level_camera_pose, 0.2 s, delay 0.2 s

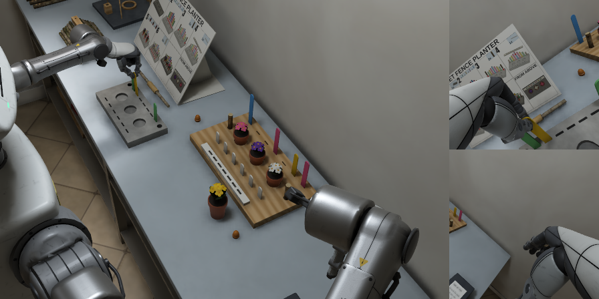R 243 812 521, 0 100 0, 79 0 61, 104, tips 9 -10 133, 25 112 135, 7 113 135, -11 113 131. L -285 1206 1469, 13 99 8, -83 15 -53, 0, tips 18 -45 133, 18 -58 135, 7 -48 68, -11 -46 61. Base. Camera 1327, 2 73 68, 100 -2 0
R561703380500600500579500561104t500500500i500500500m500500500r500500500 L429801617513599508417515447000t500500500i500500500m500500500r500500500 B500500500

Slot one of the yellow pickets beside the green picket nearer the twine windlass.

L430803618510599506416511447000t503463478i509543470
